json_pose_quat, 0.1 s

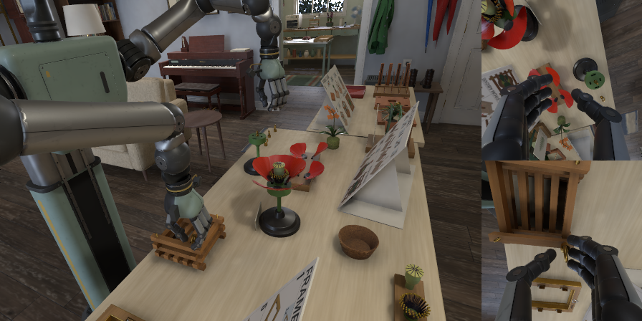R 465 -86 110, 0 0 -100, 98 21 0, 18, tips 0 -18 145, 23 17 147, 0 18 147, -23 15 146. L 525 364 322, 0 0 -100, -88 47 0, 30, tips 0 25 145, 23 -23 147, 0 -23 147, -23 -23 147. Base. Camera 834 -500 607, -40 79 -48, 91 41 -7
{"right": {"position": [0.465, -0.086, 0.110], "rotation": [0.001, 0.627, 0.779, 0.002], "gripper": 0.018, "thumb": [0.000, -0.018, 0.145], "index": [0.023, 0.017, 0.147], "middle": [0.000, 0.018, 0.147], "ring": [-0.023, 0.015, 0.146]}, "left": {"position": [0.525, 0.364, 0.322], "rotation": [0.003, 0.517, -0.856, 0.000], "gripper": 0.030, "thumb": [0.000, 0.025, 0.145], "index": [0.023, -0.023, 0.147], "middle": [0.000, -0.023, 0.147], "ring": [-0.023, -0.023, 0.147]}, "base": [0.000, 0.000, 0.000]}

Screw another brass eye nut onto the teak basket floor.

{"right": {"rotation": [0.001, 0.626, 0.780, 0.002], "gripper": 0.021, "thumb": [0.000, -0.019, 0.145], "index": [0.023, 0.018, 0.147], "middle": [0.000, 0.020, 0.147], "ring": [-0.023, 0.018, 0.146]}, "left": {"gripper": 0.031, "middle": [0.000, -0.024, 0.147], "ring": [-0.023, -0.022, 0.147]}}
